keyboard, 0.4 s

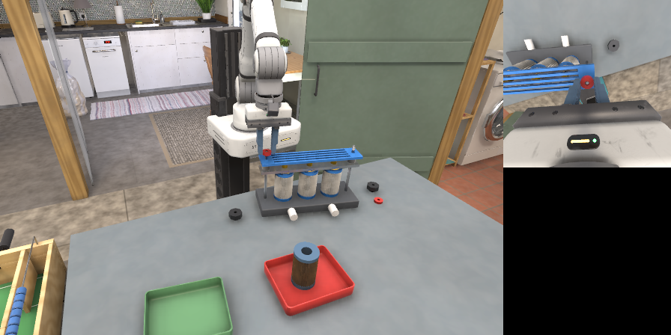R 41 391 756, 0 100 0, -99 0 -16, 25. Camera 583, 0 51 86, 100 0 0

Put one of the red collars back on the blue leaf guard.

> d2 f10 s2 x24
